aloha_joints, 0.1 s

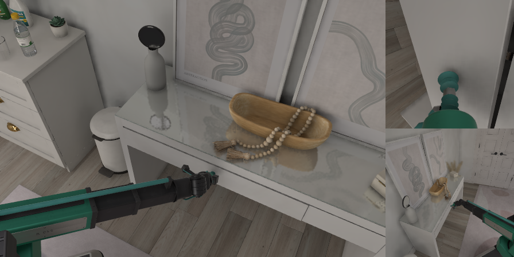R joints 83 73 120 120 48 -40 16, 245 -787 36, 55 -54 -64, 55 -35 76, 40. Torso joints 468. Camera -513 -461 1261, 63 -20 -75, -30 -95 0
[1.441, 1.270, 0.120, 0.120, 0.831, -0.690, 0.273, 1.00, 0.468]

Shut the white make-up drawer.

[1.439, 1.271, 0.121, 0.121, 0.829, -0.689, 0.276, 1.00, 0.468]
